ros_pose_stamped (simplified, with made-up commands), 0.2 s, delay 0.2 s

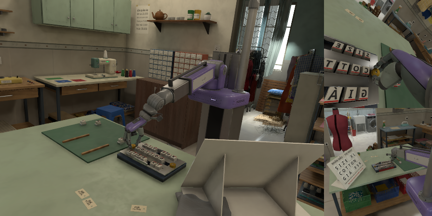R 743 79 47, -1 1 -100, 96 -29 -1, 17, tips 14 32 121, 24 65 123, 6 63 122, -8 29 72, -17 30 62. Base. Camera 1354 862 518, -68 -68 -27, -72 69 8
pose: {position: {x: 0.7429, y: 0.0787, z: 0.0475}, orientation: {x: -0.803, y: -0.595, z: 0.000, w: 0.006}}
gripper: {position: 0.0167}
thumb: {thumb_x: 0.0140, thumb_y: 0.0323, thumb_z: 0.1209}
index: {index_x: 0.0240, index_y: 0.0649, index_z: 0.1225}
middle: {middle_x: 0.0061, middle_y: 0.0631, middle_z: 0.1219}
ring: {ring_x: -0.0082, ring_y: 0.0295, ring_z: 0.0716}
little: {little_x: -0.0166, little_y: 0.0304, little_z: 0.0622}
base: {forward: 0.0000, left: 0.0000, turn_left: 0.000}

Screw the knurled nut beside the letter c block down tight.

pose: {position: {x: 0.7436, y: 0.0788, z: 0.0486}, orientation: {x: -0.904, y: -0.427, z: 0.000, w: -0.001}}
gripper: {position: 0.0020}
thumb: {thumb_x: 0.0181, thumb_y: 0.0534, thumb_z: 0.1118}
index: {index_x: 0.0223, index_y: 0.0529, index_z: 0.1195}
middle: {middle_x: 0.0061, middle_y: 0.0533, middle_z: 0.1180}
ring: {ring_x: -0.0081, ring_y: 0.0278, ring_z: 0.0653}
little: {little_x: -0.0161, little_y: 0.0305, little_z: 0.0575}
